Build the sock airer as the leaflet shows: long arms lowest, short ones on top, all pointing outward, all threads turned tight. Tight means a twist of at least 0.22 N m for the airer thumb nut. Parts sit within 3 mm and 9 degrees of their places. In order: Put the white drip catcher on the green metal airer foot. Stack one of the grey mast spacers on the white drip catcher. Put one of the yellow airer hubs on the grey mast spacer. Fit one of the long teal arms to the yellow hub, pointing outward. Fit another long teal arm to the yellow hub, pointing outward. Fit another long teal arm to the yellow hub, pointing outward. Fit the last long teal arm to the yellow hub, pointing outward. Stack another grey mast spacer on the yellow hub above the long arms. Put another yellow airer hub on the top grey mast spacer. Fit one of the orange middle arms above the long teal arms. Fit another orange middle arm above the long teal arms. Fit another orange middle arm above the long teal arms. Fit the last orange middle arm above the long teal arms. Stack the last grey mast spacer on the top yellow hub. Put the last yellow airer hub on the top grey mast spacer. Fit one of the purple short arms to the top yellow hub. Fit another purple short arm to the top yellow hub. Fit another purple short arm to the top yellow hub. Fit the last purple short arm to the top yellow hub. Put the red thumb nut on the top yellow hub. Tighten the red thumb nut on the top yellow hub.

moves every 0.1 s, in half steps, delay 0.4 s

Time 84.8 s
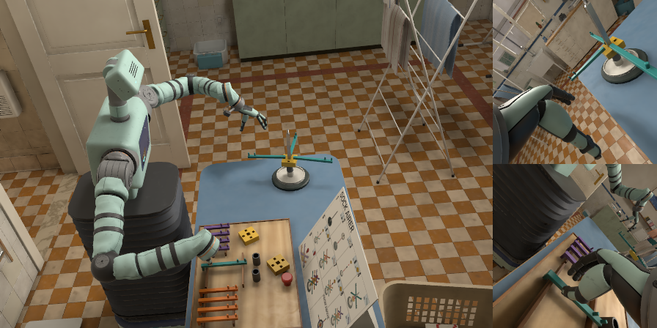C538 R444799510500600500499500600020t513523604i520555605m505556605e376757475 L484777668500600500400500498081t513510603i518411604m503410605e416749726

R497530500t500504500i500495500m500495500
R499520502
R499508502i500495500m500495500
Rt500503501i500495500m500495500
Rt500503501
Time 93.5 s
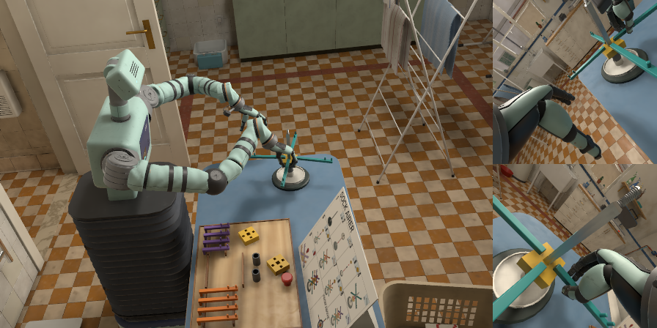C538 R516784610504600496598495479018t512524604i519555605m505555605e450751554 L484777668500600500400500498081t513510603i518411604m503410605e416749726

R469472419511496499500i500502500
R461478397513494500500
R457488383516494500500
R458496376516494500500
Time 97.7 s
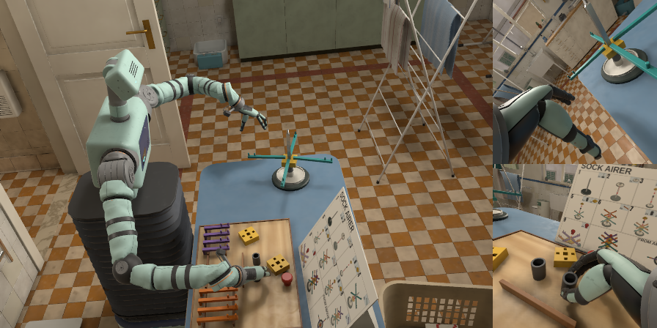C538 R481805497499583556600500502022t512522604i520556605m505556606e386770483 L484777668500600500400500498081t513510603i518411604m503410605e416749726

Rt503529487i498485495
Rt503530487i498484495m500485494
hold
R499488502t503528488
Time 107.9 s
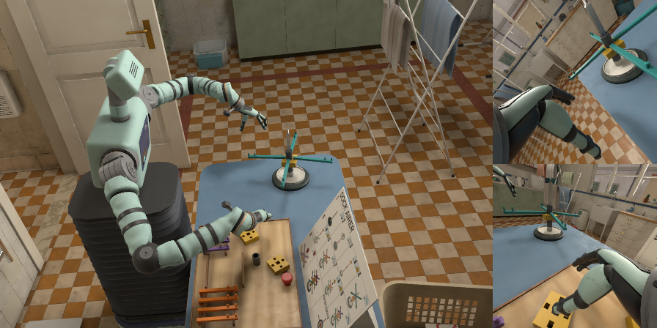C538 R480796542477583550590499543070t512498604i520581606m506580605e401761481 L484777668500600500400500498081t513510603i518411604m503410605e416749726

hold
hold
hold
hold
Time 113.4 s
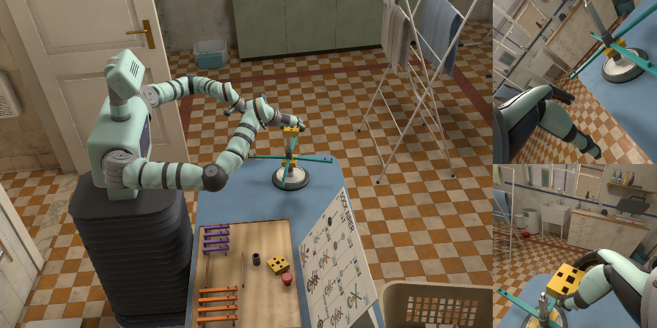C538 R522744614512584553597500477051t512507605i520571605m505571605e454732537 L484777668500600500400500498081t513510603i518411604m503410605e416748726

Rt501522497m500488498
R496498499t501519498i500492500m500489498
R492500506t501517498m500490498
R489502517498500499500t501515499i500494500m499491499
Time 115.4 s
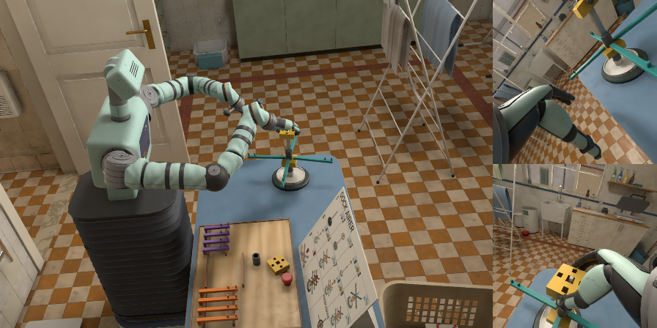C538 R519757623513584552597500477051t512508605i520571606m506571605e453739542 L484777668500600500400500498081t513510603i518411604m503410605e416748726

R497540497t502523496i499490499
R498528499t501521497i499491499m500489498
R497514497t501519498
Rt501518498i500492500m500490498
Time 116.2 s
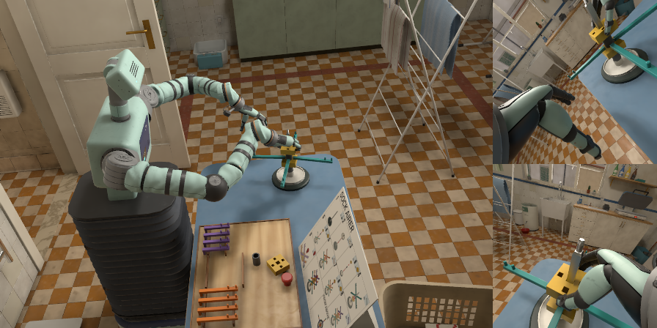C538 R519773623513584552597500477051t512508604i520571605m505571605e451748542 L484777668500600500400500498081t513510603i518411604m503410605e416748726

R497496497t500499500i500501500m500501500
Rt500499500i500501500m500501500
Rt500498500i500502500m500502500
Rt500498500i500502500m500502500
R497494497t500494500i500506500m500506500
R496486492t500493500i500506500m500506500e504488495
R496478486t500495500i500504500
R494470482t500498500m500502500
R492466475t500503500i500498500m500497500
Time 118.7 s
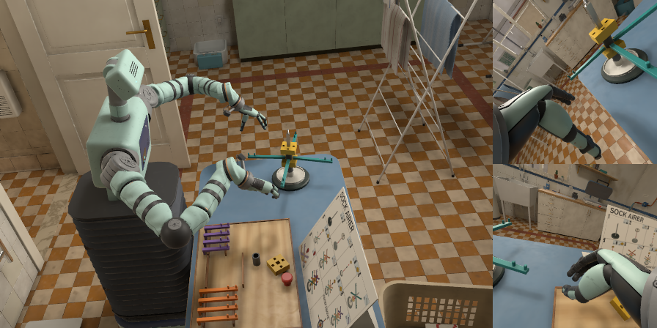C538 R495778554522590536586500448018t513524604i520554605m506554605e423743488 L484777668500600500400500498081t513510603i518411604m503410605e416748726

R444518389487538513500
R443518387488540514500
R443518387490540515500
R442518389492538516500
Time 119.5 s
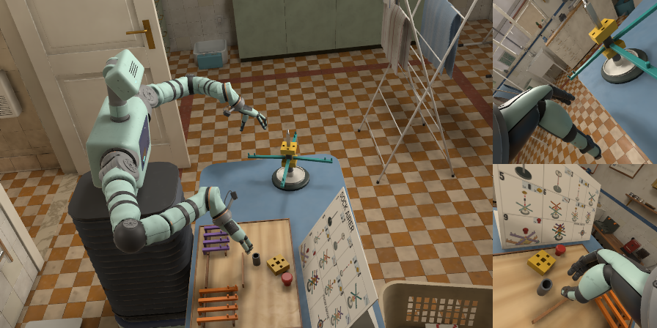C538 R471787504518598510546501411020t513523605i520555605m506556605e398724474 L484777668500600500400500498081t513510603i518411604m503410605e416749726

R436520392497532513500
R437520398497528513500
R445520415497522510500
R459518437498516506500
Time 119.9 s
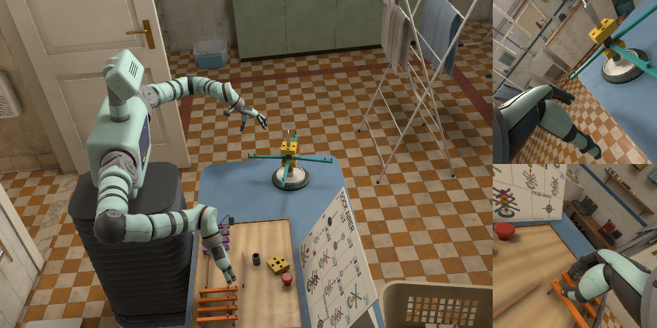C538 R458792480508600503521501402020t513523605i520555605m506556605e389714473 L484777668500600500400500498081t513510603i518411604m503410605e416749726

R474514460499510504500
R484510479499506504500
R491504492
R496500499
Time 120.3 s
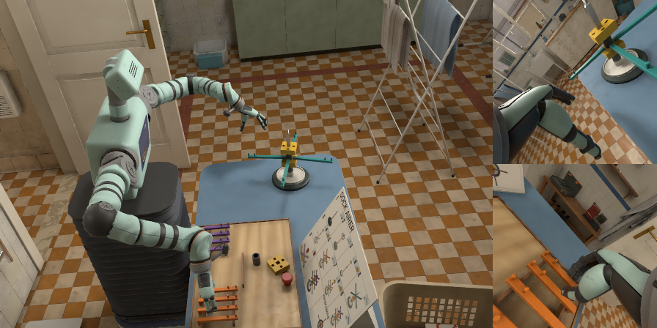C538 R446798460501600501503501400020t513523605i520555605m506556605e385709474 L484777668500600500400500498081t513510603i518411604m503410605e416749726

hold
hold
R499514502
R499530502t500504500i500498500m500497500
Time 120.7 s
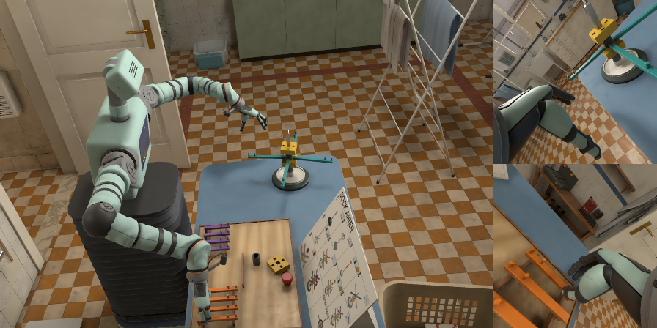C538 R444799458499600500501500400020t513523605i520555605m506556605e385710474 L484777668500600500400500498081t513510603i518411604m503410605e416749726

R498526499498502499500t500506500i500496500m500495500
R498514499m500495500
R499504502t500505500i500496500m500495500
Rt500504500i500496500m500495500
Rt500500499i500496500m500499500
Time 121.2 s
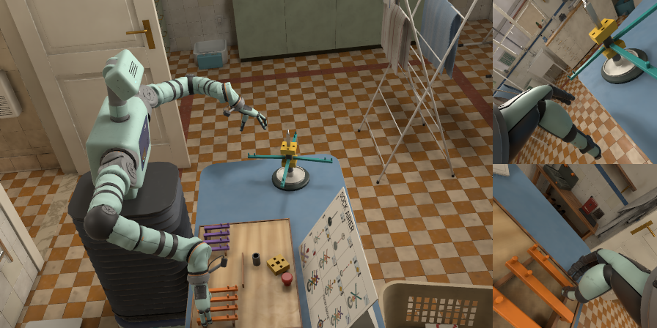C538 R444804458499600500501500400018t513524605i520555605m506555605e386714473 L484777668500600500400500498081t513510603i518411604m503410605e416749726

Rt500504499i500499500m500498499
Rt501510497i499498499m499496498
R499496502t502517495i499496498m499493497
R499488502t502517494i499494497m499492496
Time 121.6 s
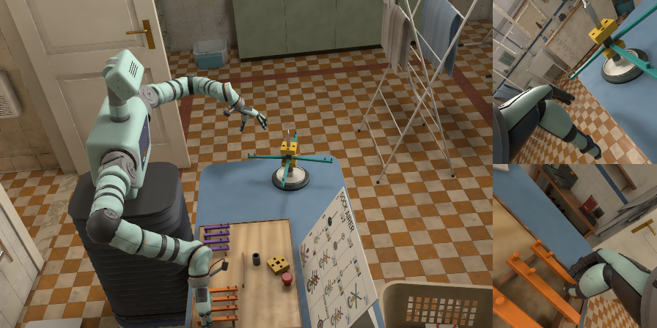C538 R444805457500600500500500400010t513528605i520550605m506550606e386714473 L484777668500600500400500498081t513510603i518411604m503410605e416749726

R497478500i499492497m500491496
R497470500t501515494
R499464502
R499470502m499491496
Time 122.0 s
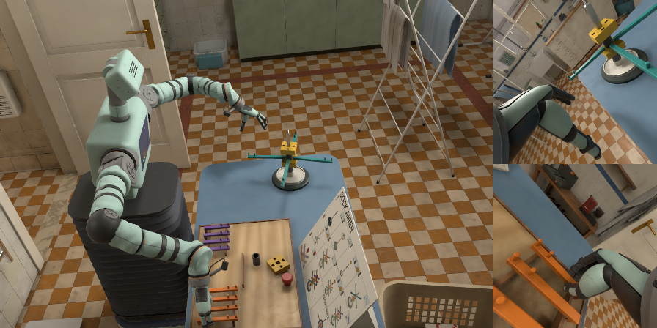C538 R444805458500600500500500400007t513530604i520551605m505550606e386714473 L484777668500600500400500498081t513510603i518411604m503410605e416749726

R497482500
R497490500
hold
hold
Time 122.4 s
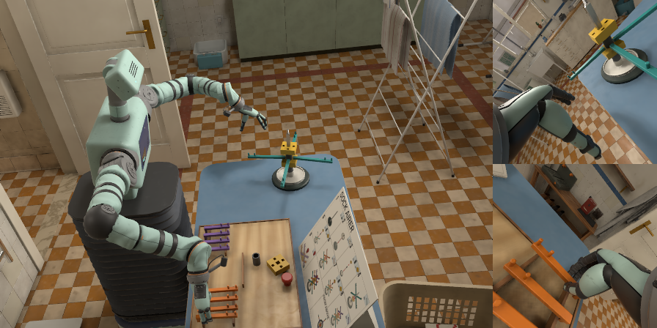C538 R444799458500600500500500400007t513530604i520550605m506550605e385709474 L484777668500600500400500498081t513510603i518411604m503410605e416749726

hold
R507472514500490500500
R517446530500478500500
R534436559500466500500
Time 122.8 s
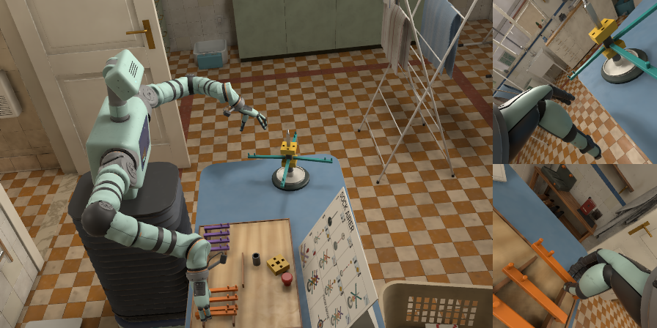C538 R444798457500600500500500400007t513530604i520550605m506550605e385709474 L484777668500600500400500498081t513510603i518411604m503410605e416749726

R549440588500458500500
R556450604500452500500
R557460610500448500500
R554466613500444500500
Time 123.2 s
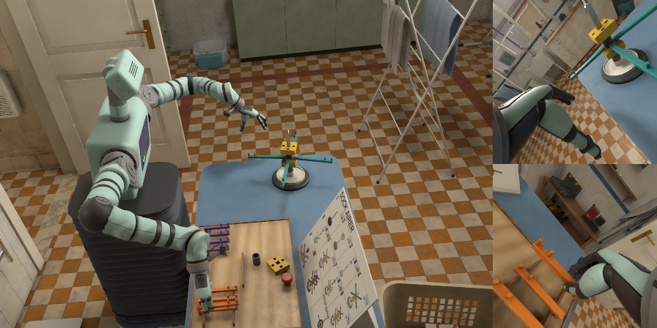C538 R449789464500600500516500401007t513530604i520550605m506550605e383704475 L484777668500600500400500498081t513510603i518411604m503410605e416749726

R552470616500440500500
R549472619501438498500e542544496
R546474619501438498500e551544501
R546476619501436498500
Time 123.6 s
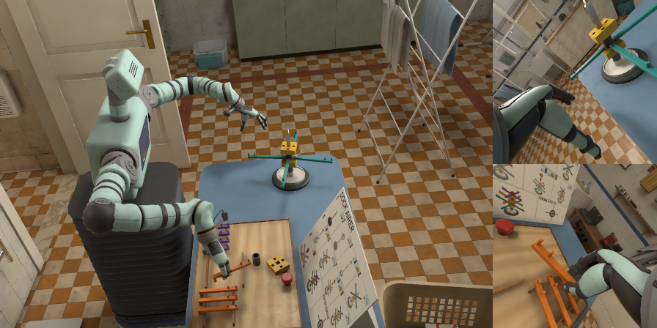C538 R461780488499600499552499415007t513530604i520550605m506550605e387709474 L484777668500600500400500498081t513510603i518411604m503410605e416749726

R545476621501434498500
R542476621501432498500
R541476623501432498500
R540478624501432498500
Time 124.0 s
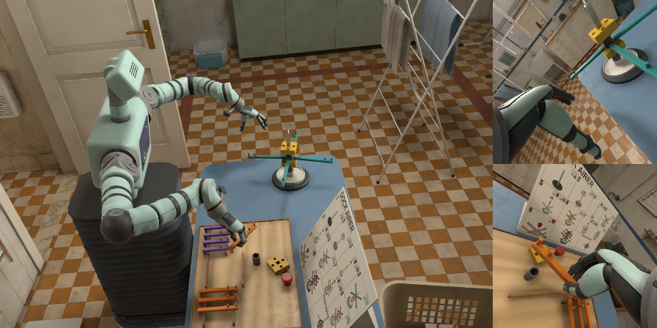C538 R472775513500600498585499448007t513530604i520550605m506550605e398719474 L484777668500600500400500498081t513510603i518411604m503410605e416749726

R538478626501432498500
R537478624503432500500
R535478623503434500500
R534478625503434497500
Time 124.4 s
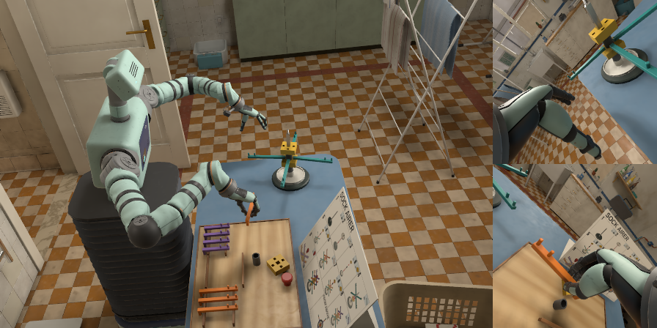C538 R482770543501600498600499502007t513530604i520550605m506549605e414730480 L484777668500600500400500498081t513510603i518411604m503410605e416749726

R533480626503436497500
R531480625501438498500
R530480627503440500500
R530482627504442498500
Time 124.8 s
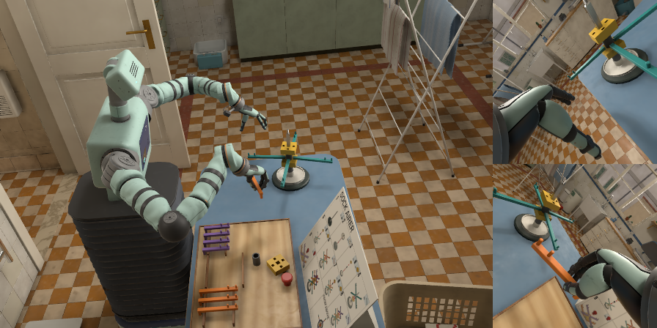C538 R489766567501600499589499545007t513530604i520550605m506549605e431738494 L484777668500600500400500498081t513510603i518411604m503410605e416749726

R529484628503444497500
R530488627503448497500
R528492622501452498500
R524498603501462498500
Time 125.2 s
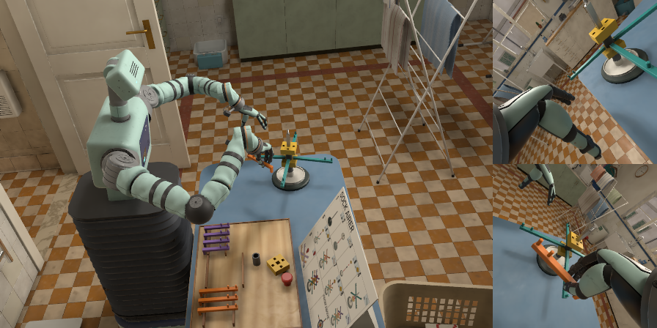C538 R497762594501600501561499580007t513530604i520550605m506549605e446740515 L484777668500600500400500498081t513510603i518411604m503410605e416749726

R520506576503474497500
R514512543503484497500
R509514518501490498500
R503508505
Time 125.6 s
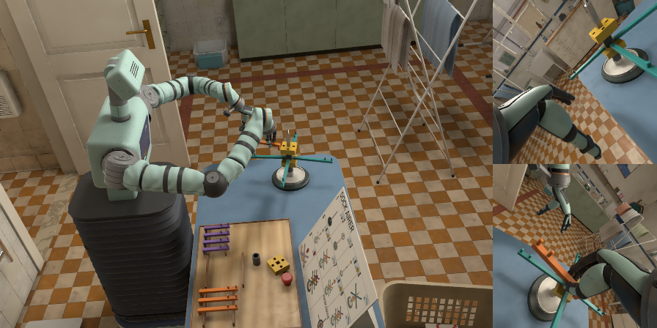C538 R503761620501600501529499596007t513530604i520550605m506549605e454738542 L484777668500600500400500498081t513510603i518411604m503410605e416749726

hold
Rt500515495
hold
hold
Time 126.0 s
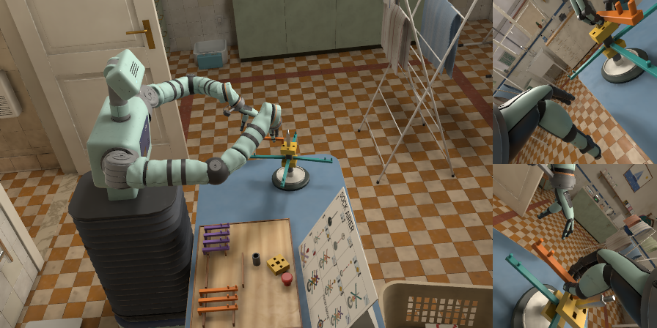C538 R506764626501600502521498598007t513530604i520550605m506549605e454738551 L484777668500600500400500498081t513510603i518411604m503410605e416749726

hold
R497498495
hold
hold
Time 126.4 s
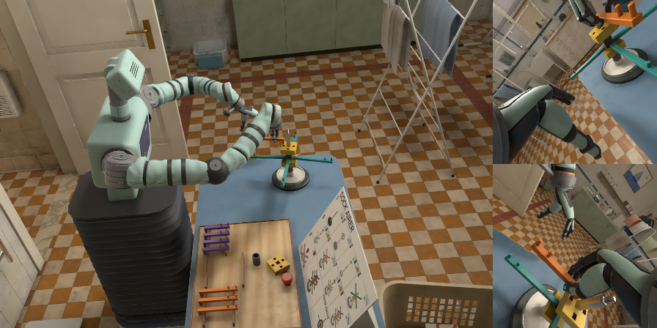C538 R506764627501600502521497598007t513530604i520550605m506549605e454738551 L484777668500600500400500498081t513510603i518411604m503410605e416749726

R497496497
hold
hold
R497498497
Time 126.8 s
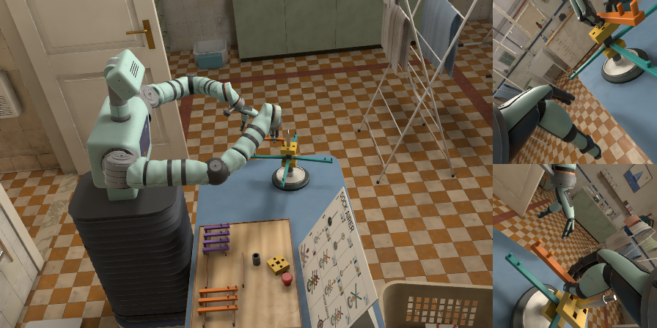C538 R506764626501600502521497598007t513530604i520550605m506549605e454738551 L484777668500600500400500498081t513510603i518411604m503410605e416749726

R497500497499504502500
R498502499
R498504499500502500500
R497506497
R497508497
R497506497
hold
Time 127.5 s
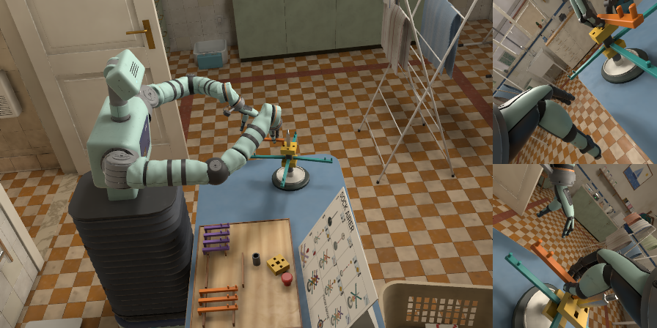C538 R506765626501600502523498597007t513530604i520550605m506549605e454738551 L484777668500600500400500498081t513510603i518411604m503410605e416749726

hold
hold
R497498497
R497504497
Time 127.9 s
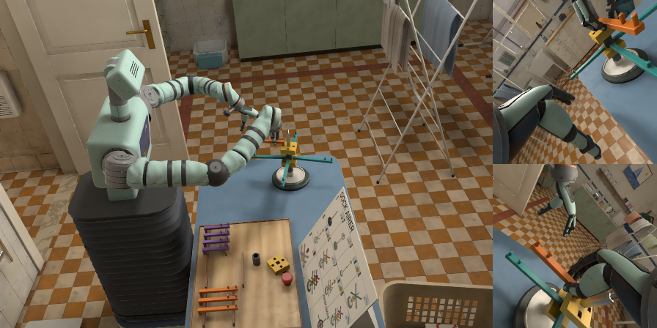C538 R506767626501600502523498597007t512530604i520550605m506549605e453739551 L484777668500600500400500498081t513510603i518411604m503410605e416749726

R497508497502500501500
R497508497
R498508499499500502500
R498508499499500502500
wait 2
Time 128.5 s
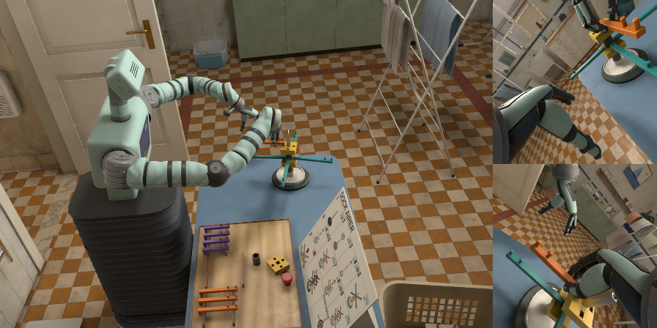C538 R506769626500600502523498597007t512530604i520550605m506549605e453741550 L484777668500600500400500498081t513510603i518411604m503410605e416749726

hold
R498498496t501509497i499496499m499495498
R498500496t500501500i500499500m500499500
Rt500499500i500501500m500501500
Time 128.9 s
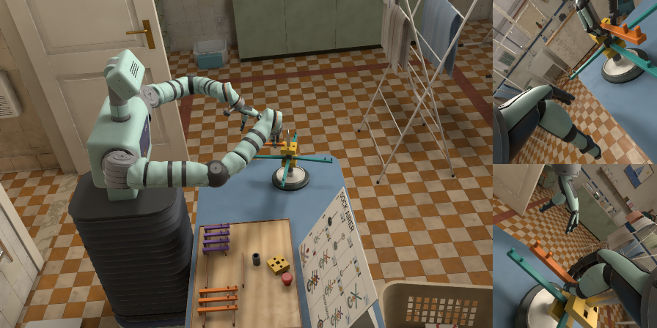C538 R506770626499600502523499597007t512530604i520550605m506549605e453741551 L484777668500600500400500498081t513510603i518411604m503410605e416749726

R497498497t500498500i500502500m500502500
Rt500498500i500502500m500502500
Rt500498500i500503500m500503500
Rt500495500i500504500m500504500
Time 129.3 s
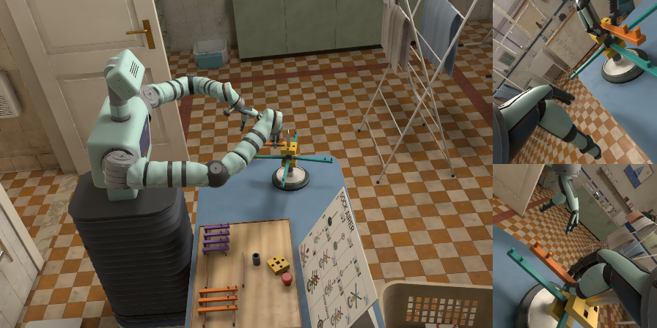C538 R506771626499600502523499597009t513528605i520550605m506550606e453741551 L484777668500600500400500498081t513510603i518411604m503410605e416749726

R497494497i500503500
R497486497t500497500
R497476497
R494468492
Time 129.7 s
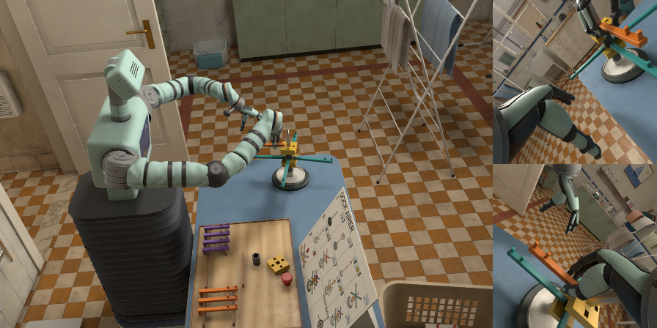C538 R506771626499600502523499597015t512526605i520554605m506553606e453741551 L484777668500600500400500498081t513510603i518411604m503410605e416749726

R490464484
R481476463500498500500
R470492439
R461504415500496500500
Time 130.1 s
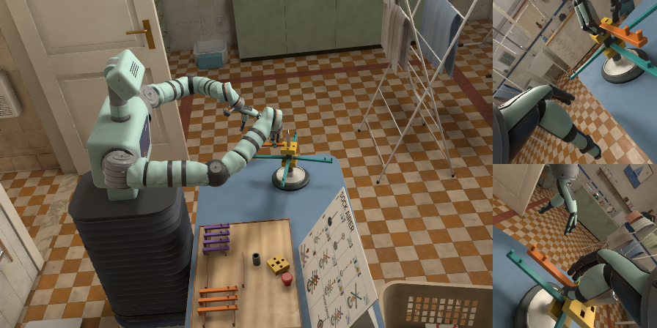C538 R506766625499600502523499597020t512523605i520555605m506555606e453739550 L484777668500600500400500498081t513510603i518411604m503410605e416749726

R455514398
R450518388500494503500
R448522384499494502500
R447524383499494502500
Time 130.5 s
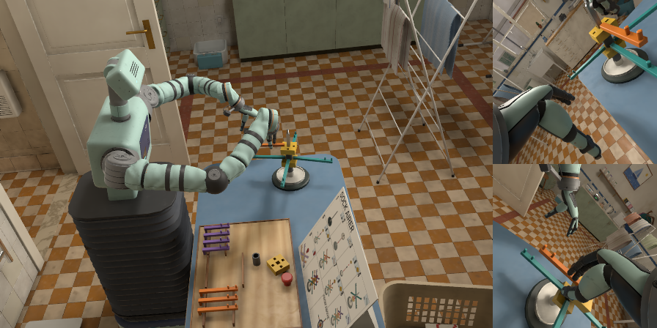C538 R500765614500600502522498598020t512523605i520555605m506555606e452742536 L484777668500600500400500498081t513510603i518411604m503410605e416749726

R445526384499492502500e440526406
R445526384499492502500e432522412
R447526383497494503500e427514416
R448528384497494503500
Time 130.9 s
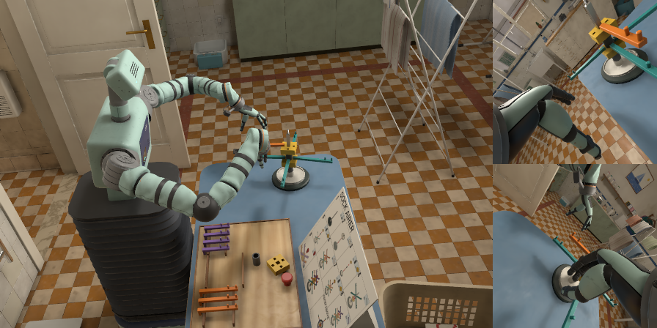C538 R490770589501600502518498598020t512523605i520555605m506555606e443748512 L484777668500600500400500498081t513510603i518411604m503410605e416749726

R448528384500492503500
R448528384500492503500
R448530384499492502500
R445530384497494500500
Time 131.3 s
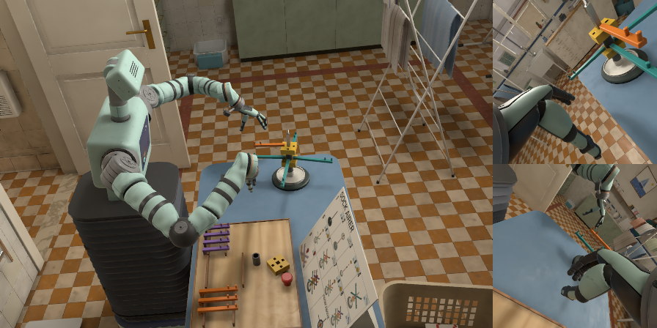C538 R477777561501600501513499599020t512523605i520555605m506555606e426751493 L484777668500600500400500498081t513510603i518411604m503410605e416749726

R447528386497494500500
R448530384497492503500e422484469
R448530384497492503500
R448530384499494502500
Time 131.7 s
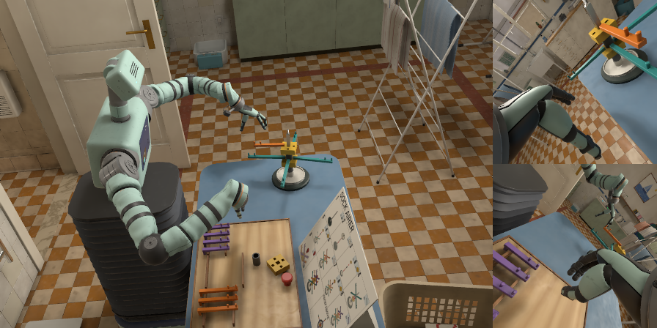C538 R468782539501600501508499600020t512523605i520555605m506555606e406749479 L484777668500600500400500498081t513510603i518411604m503410605e416749726

R447532386499494502500
R449532387497494500500
R450532391497496500500
R456528409497496500500
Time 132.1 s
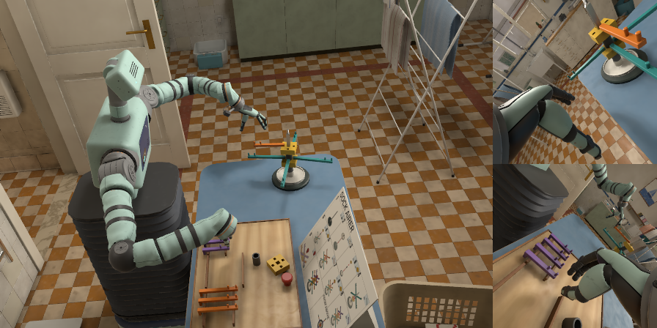C538 R457789513500600501503499600020t512523605i520555605m506555606e388745473 L484777668500600500400500498081t513510603i518411604m503410605e416749726

R465522429
R479516454
R486510473
R492504488
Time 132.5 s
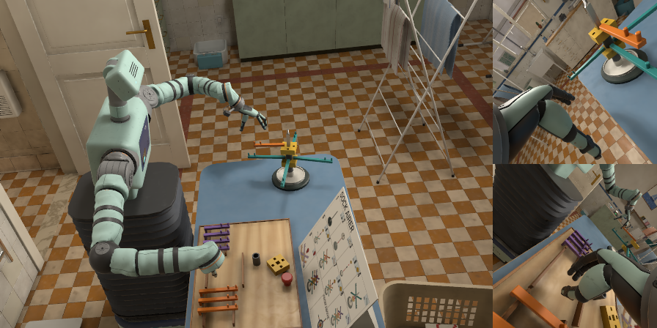C538 R447796491501600501500499600020t512523605i520555605m506555606e378743471 L484777668500600500400500498081t513510603i518411604m503410605e416749726

hold
hold
hold
hold
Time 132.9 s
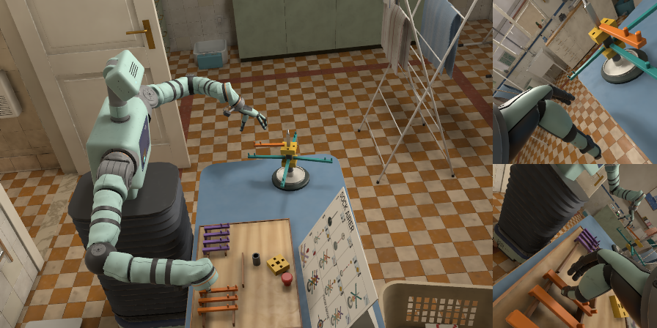C538 R444799483500600500500500600020t512523605i520555605m506555606e376744471 L484777668500600500400500498081t513510603i518411604m503410605e416749726

hold
R499496504
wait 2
R497496503
hold
R499500502
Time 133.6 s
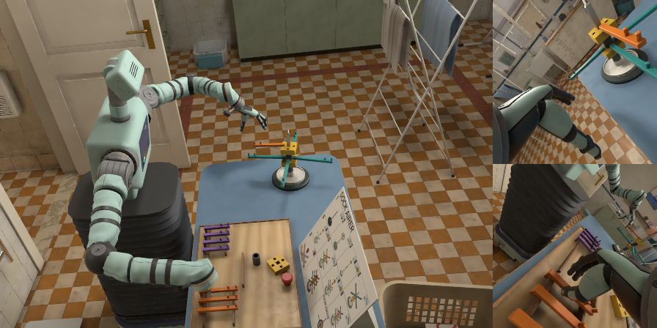C538 R444799484500600500499500600020t512523605i520555605m506555606e376744471 L484777668500600500400500498081t513510603i518411604m503410605e416749726

R499514502
R499528502t500505500i500498501m500496500
R499526502t500507500i500496501m500494500
R499514502i500495500
Rt500505499i500493499m500494499
